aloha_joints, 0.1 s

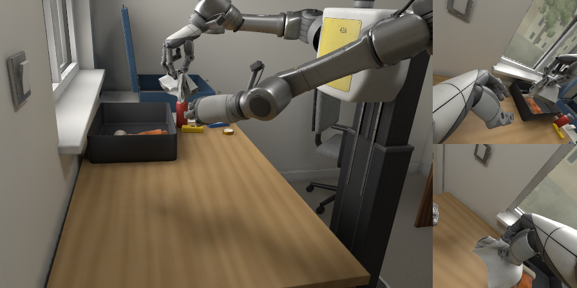R joints 83 39 -67 114 55 -91 85, 642 2 358, -1 0 -100, 100 8 -1, 2, tips 17 43 133, 26 61 135, 8 61 135, -11 47 60. L joints 80 83 -101 124 100 6 60, 592 188 291, -11 -89 -45, -99 8 7, 35, tips 14 -26 134, 26 -77 135, 7 -77 135, -11 -43 71. Torso joints 772. Base. Camera 791 1065 551, -24 -90 -36, -97 23 5
[1.388, 1.446, -1.763, 2.171, 1.754, 0.102, 1.056, 0.34, 0.014, -0.026, 0.134, 0.026, -0.077, 0.135, 0.007, -0.077, 0.135, -0.011, -0.043, 0.071, 1.455, 0.683, -1.177, 1.994, 0.966, -1.590, 1.490, 0.02, 0.017, 0.043, 0.133, 0.026, 0.061, 0.135, 0.008, 0.061, 0.135, -0.011, 0.047, 0.060, 0.772, 0.000, 0.000, 0.000]

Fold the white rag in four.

[1.609, 1.397, -1.957, 2.199, 2.132, 0.204, 0.829, 0.31, 0.014, -0.026, 0.135, 0.026, -0.075, 0.135, 0.007, -0.076, 0.135, -0.012, -0.043, 0.071, 1.454, 0.684, -1.176, 1.995, 0.966, -1.590, 1.490, 0.00, 0.019, 0.066, 0.123, 0.023, 0.046, 0.129, 0.006, 0.048, 0.129, -0.011, 0.047, 0.060, 0.772, 0.000, 0.000, 0.000]
